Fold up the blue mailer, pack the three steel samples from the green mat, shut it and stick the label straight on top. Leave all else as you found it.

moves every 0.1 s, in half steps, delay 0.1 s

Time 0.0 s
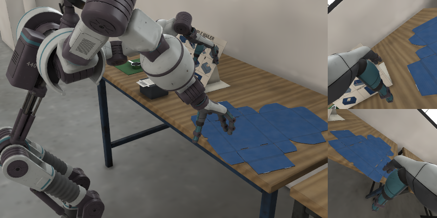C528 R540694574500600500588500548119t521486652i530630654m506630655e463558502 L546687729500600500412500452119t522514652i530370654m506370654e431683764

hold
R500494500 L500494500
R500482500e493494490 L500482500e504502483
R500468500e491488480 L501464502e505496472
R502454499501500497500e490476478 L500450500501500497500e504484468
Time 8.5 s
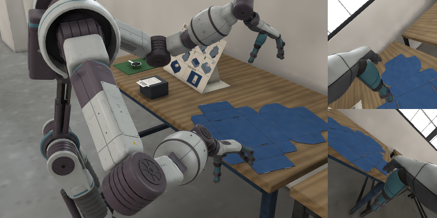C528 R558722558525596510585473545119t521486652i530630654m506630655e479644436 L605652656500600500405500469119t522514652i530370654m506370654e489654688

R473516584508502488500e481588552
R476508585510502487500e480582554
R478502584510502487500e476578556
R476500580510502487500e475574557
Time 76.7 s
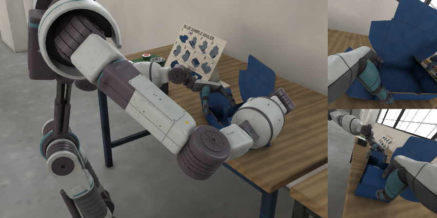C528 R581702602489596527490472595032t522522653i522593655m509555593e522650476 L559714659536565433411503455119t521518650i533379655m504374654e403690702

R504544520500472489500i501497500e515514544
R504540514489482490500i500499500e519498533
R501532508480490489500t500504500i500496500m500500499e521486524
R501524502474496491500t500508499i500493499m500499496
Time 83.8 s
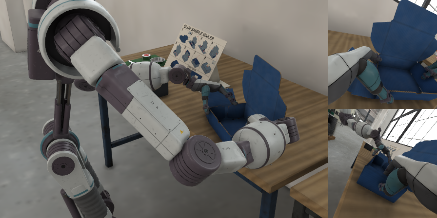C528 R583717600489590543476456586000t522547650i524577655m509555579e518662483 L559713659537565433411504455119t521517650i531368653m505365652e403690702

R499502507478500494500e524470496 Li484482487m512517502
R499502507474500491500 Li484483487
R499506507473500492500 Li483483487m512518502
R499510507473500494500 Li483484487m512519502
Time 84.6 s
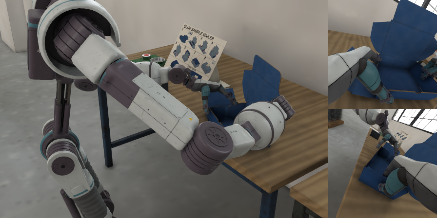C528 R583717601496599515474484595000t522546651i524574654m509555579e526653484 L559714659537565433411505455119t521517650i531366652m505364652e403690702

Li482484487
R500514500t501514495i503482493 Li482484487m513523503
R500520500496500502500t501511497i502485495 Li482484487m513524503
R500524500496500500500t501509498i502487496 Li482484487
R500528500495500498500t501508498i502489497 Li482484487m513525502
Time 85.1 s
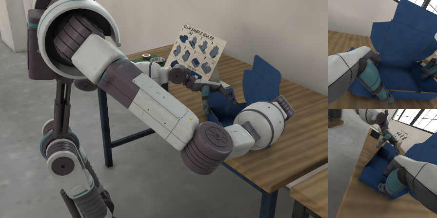C528 R583717601496599515474485595000t522546651i524574654m509555579e526652484 L559714659537565434411505455119t521517650i531366652m505364652e403690702

R500534500493500499500t501508498i502490497 Li481484487
R500532500t501507498i502491497 Li481485487m513526502
R500536500494498501500i501492498 Li481485487m513527502
R499540498494498501500t500506498 Li481485487
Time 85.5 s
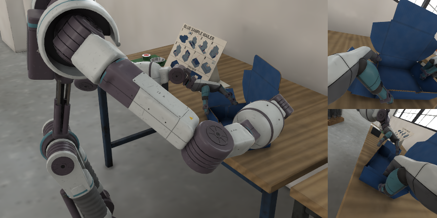C528 R583718601498599512474488596000t522545651i525573653m509556577e526652485 L559714659536565433411505455119t521517650i531366652m505364652e403690702

R499544498494500501500i500494498 Li481485487m512527502
R499548498494500502500 Li499497498m502499501
R500548496494500502500i500498499 Li504500500m498492500
R500546496 Li504501500m496491499
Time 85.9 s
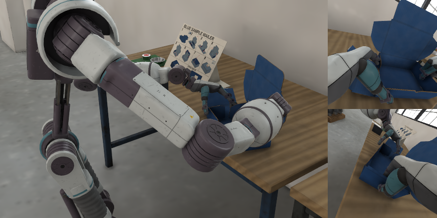C528 R583719602500600508473492596000t522542652i525568652m509556574e527652486 L559714659536564433411503455119t521517650i524363650m511377654e403690702

Li504500500m496493499
Rt500508498 Li504499499m496496499
hold
Li501497498m499499500
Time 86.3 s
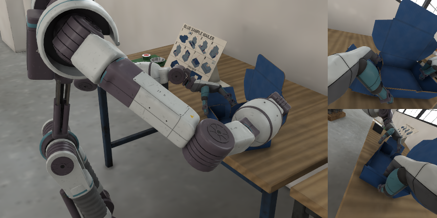C528 R583720602501600507473494596000t522542652i525568652m509556574e527652487 L559714659536564432411503455119t521517650i530369653m506367653e403690702

Ri500499500
Li499495498m501500500
hold
R498536496 L505498502t500503499i500490496m501498499
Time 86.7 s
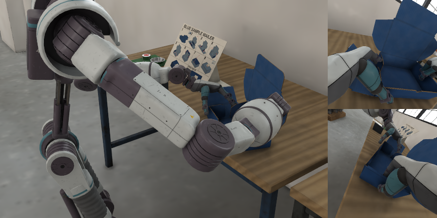C528 R583720602501600507473494596000t522542652i525569652m509556574e527652487 L559714659536564432411503455119t521517650i530370653m505366653e403690702

R498530496 L504492505t500506496i500489494m500494496
R498522496 L503486507501500497500t498510495i500490494m500491494
R498516496 L501484508t500507496i500492495
R500514496i500497499 L498482510504500498500t499504497i500493495
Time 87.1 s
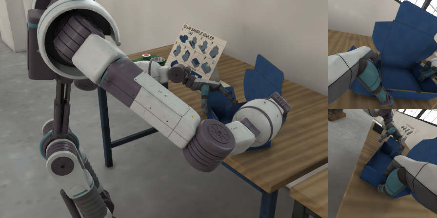C528 R583720602500600506473494596000t522542652i525569652m509556574e527652486 L559712660537564433411504455119t521523647i530362650m506361649e402689703

R500514496t501509498 L497476514506502499500t499501499i500494495
L496468521512508502500t501500499i500494495
L497460528517514504500
Ri501496499 L496454532520518506500i500501500
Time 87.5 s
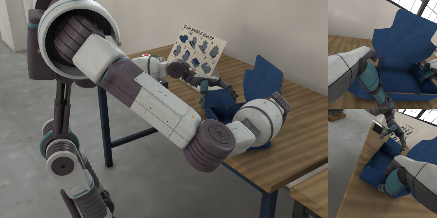C528 R583719602500600507473494596000t522543652i525569653m509556576e527652486 L558707663536567435410507458119t520527644i530356646m506357647e402686707

L495452535523518508500i500503501
L497460528518516507500
Rt501509498i501495499 L499482513511508504500
hold
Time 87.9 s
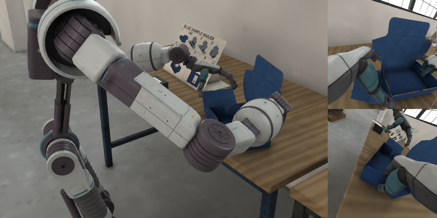C528 R583719602500600507473494596000t522543652i525569653m509556576e527652486 L557697670526578442405509470119t522526644i530358646m506357647e407675719

hold
Rt501510497i501494498 L503504501
hold
Ri500494498
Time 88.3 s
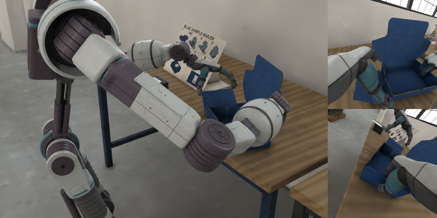C528 R583719602500600507473493596000t522544653i525569653m509556576e527652486 L556696671524579443405509471119t522526644i530358646m506357647e407674720

L499504498
hold
L499504498
hold
hold
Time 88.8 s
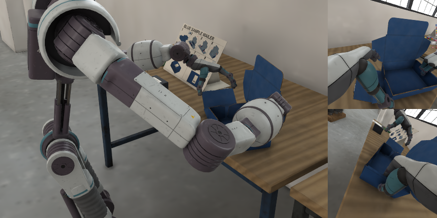C528 R583719602500600507473493596000t522544652i525569653m509556576e527652486 L556697670524579443405509471119t522526644i530358646m506357647e407674720

hold
Lt500500501i499501501m500506501
Lt502496504i497505504m500534500
Lt503492506i494510506m501573478
Lt500489506i494512506m502574454
Lt498490504i495508503m502546450
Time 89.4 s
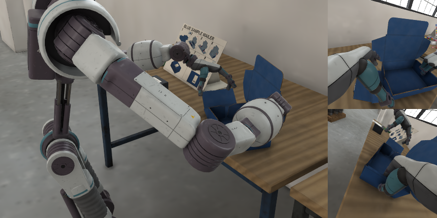C528 R583719602500600507473493596000t522544652i525569653m509556576e527652486 L556697670524579443405509471119t523523648i526362649m506399644e407674720

Lt498494502
Lt499498501m501504489
Lm501501496
hold
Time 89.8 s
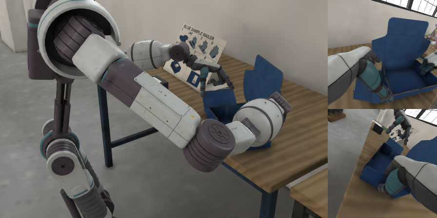C528 R583719602500600507473493596000t522544652i525569653m509556576e527652486 L556697670524579443405509471085t522514652i521370653m508445595e407674720

Lm500500499
hold
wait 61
L498500516503506501500t500497501i500510502
L494498531508512503500t500494501i500514502
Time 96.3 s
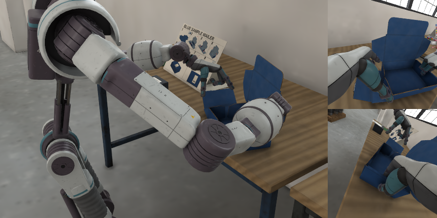C528 R583719602500600507473493596000t522544652i525569653m509556576e527652486 L556697670524579443405508471085t521514652i521371653m509445593e407674720

L492496541510514502500t500491501i500514501
L491498539510514502500t500490500i500511500
Ri501494498 L493498538510514502500t500490500i500510500
L493498538510514502500t500490500i500510500
